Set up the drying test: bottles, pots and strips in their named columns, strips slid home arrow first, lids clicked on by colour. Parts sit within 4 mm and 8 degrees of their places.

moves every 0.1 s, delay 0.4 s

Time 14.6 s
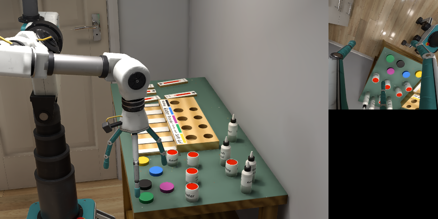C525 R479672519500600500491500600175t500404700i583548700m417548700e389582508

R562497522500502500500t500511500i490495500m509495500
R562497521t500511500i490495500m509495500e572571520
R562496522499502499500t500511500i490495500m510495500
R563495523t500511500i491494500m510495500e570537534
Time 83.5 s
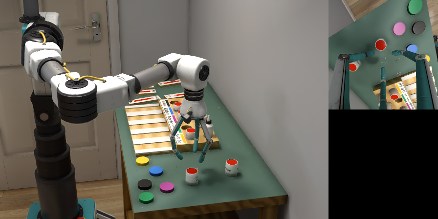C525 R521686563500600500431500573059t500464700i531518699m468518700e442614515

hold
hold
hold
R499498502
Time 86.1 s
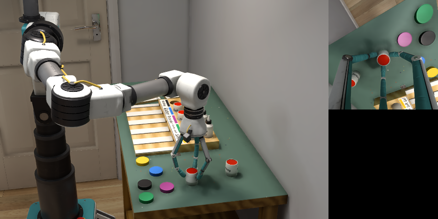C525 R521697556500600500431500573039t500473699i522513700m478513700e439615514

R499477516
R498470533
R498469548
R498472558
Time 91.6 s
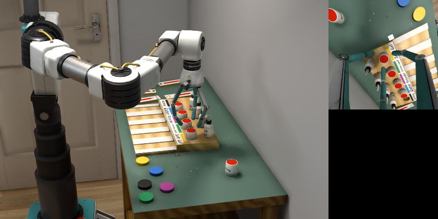C525 R523680609500600500431500573059t500464699i531518699m469518699e469614537

R537508455
R541508458
R542508462e511501511
R539506469
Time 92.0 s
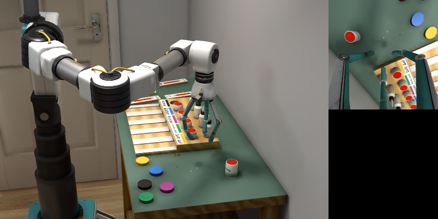C525 R532683589500600500431500573059t500464700i531518699m469518699e463614530

R532504477
R519502487
hold
hold
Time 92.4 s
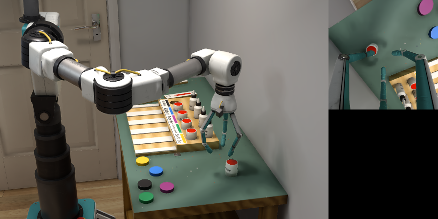C525 R547687574499600500431499573059t500464700i531518699m469518699e464615532

hold
hold
R498509501
R498519501
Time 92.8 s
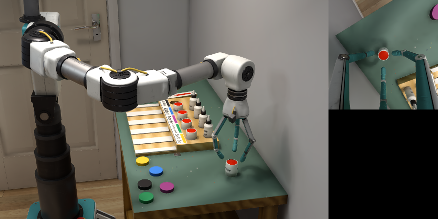C525 R554688569500600500431500573059t500464700i531518699m469518699e468615535

R498525500
R499521501
R499513501
hold
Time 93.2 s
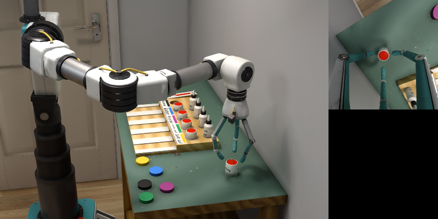C525 R554690569500600500431500573059t500464700i531518699m469518699e468616535

hold
hold
Rt500503500i498499500m502499500
Rt500509500i493496500m507496500
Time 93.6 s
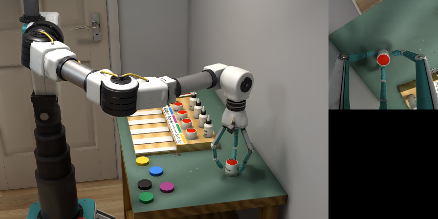C525 R554697569500600500431500573059t500464700i531518699m469518699e468619535

Rt500512500i490494500m510494500
Rt500511500i490494500m510494500
Rt500505499i495497499m505497499
Rt500509497i490494497m510494497
Rt500513496i485490495m515491495
Rt500510497i488492496m511493496
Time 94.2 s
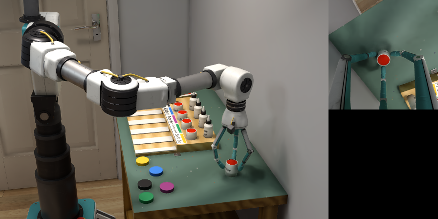C525 R554697569500600500431500573044t500472700i525515699m475515699e468619536

R498496501m510494497
R498484501
R497470503
R490458513e499484497
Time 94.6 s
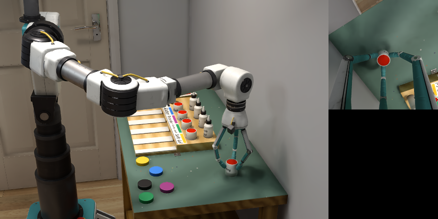C525 R554697569500600500431500573034t500477699i521513699m480512699e468619536

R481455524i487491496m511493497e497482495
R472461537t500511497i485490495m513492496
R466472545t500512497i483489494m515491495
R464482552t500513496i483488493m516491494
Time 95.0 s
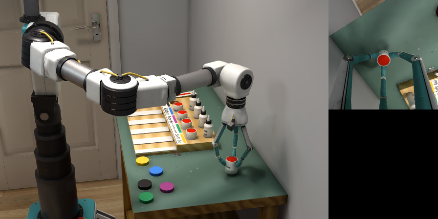C525 R554693569500600500431500573034t500477699i521513699m480512699e467618535

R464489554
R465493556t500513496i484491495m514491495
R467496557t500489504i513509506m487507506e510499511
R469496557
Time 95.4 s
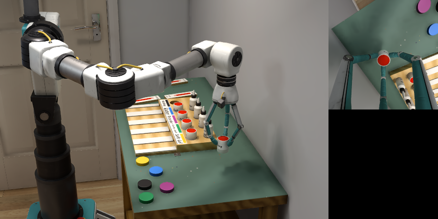C525 R546679580501600500431501573034t500477699i521513699m481512699e466612533

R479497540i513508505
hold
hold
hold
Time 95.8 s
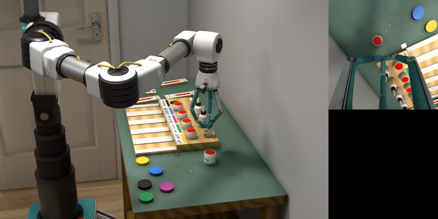C525 R533676600501600499431501573004t500489695i506503694m493503695e469612536

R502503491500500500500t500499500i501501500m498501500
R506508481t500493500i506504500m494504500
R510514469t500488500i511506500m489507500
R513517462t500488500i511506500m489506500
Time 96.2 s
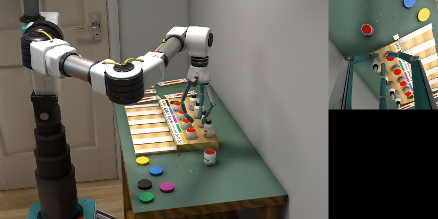C525 R528676610500600499431501573031t500478699i519511699m481511700e471612539

R514519458m493504500
R514518458500500500500
R513516463
R510512471
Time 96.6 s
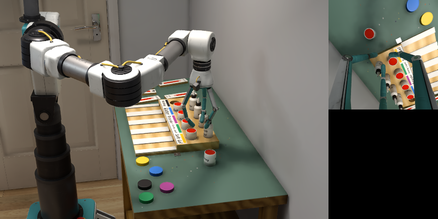C525 R531679604500600500431501573044t500471699i524514699m476514700e469613536

R505506484
R501502494
hold
hold
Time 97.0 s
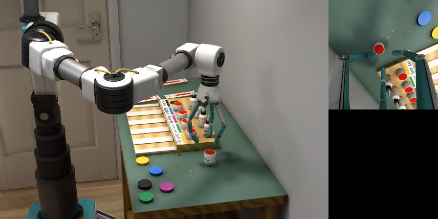C525 R536686589500600500431500573059t500464699i531518699m469518700e464616532

R499509501
R499519501e499505500
R499524501
R500520501
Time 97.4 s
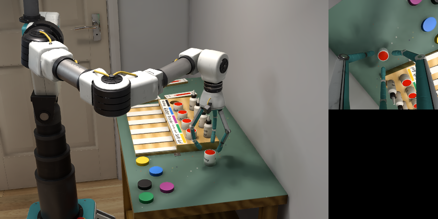C525 R537688585500600500431500573059t500464699i531518699m469518700e463617530

R499513501
hold
hold
hold
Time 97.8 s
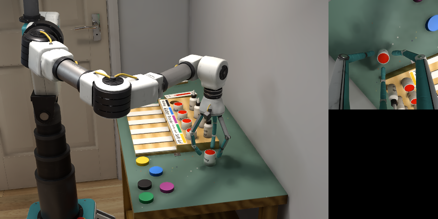C525 R537694585500600500431500573059t500464699i531518699m469518700e463618531

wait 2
Rt500505500i495497500m505497500
Rt500511500i490494500m510494500
Rt500511500i490494500m511494500
Rt500502500i497498500m503498500
Rt500507498i491495497m509495497
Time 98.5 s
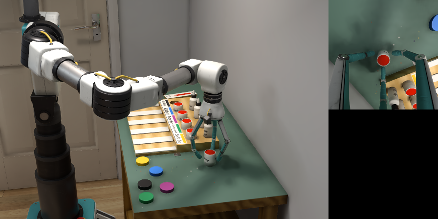C525 R537697585500600500431500573059t500464699i531518699m469518700e463619531

Rt500511497i485492495m515492495
R499491501t500515496i481489494m519489494
R499477502t500514496m518489494
R494463509i482489494
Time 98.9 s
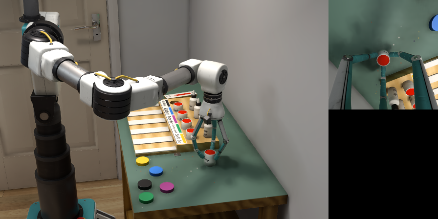C525 R537697585500600500431500573038t500475699i522513699m478512700e463619531

R485454520m518490494
R476457533
R470466545e507489506
R467478553e511491510
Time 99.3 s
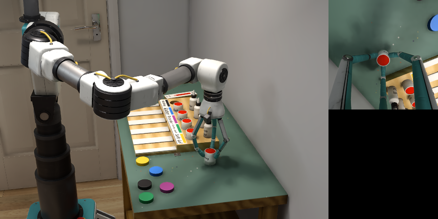C525 R537694585500600500431500573033t500476698i520512699m480511699e463618531

R467486557
R469491559
R471493561
R473494562
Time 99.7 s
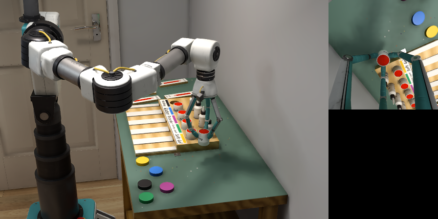C525 R531680595501600500431501573033t500477698i520512699m481511699e464614532

R475495563e525499534
R478495564e525498537
R481495565e526498544
R483495566e525499547
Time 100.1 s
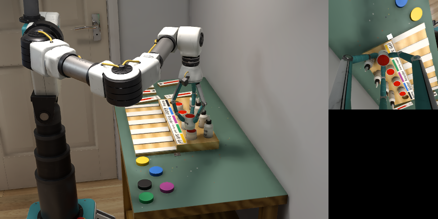C525 R520676616500600499431501573033t500477698i520512699m481511699e471613539

R486495566e523499550
R489495566e521499554
R492495567e518498555
R494497567
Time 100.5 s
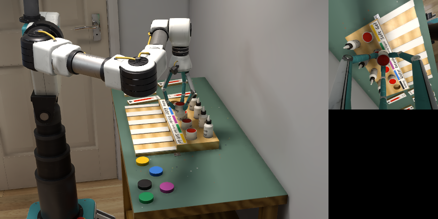C525 R512675638500600499431500573033t500477698i520512699m481511699e481612554

R497500567
R499508565
R501518562
R502527550
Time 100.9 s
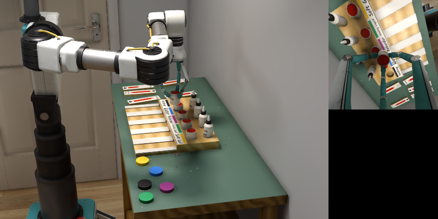C525 R508674662500600499431500573033t500477698i520512699m481511699e490611574

R501533532501500499500
R500529515
R500516505
hold
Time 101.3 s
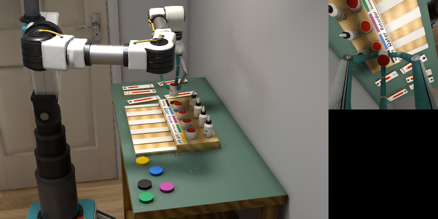C525 R508676686499600499431500573033t500477698i520512699m481511699e494612597

R499500501
hold
hold
hold
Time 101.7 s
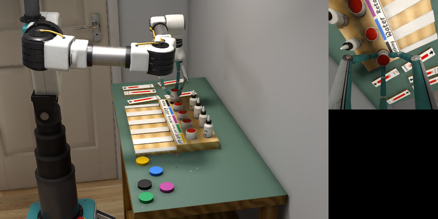C525 R509687694500600500431500573033t500477698i520512699m481511699e493618604

hold
R498499500
hold
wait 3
R499501500
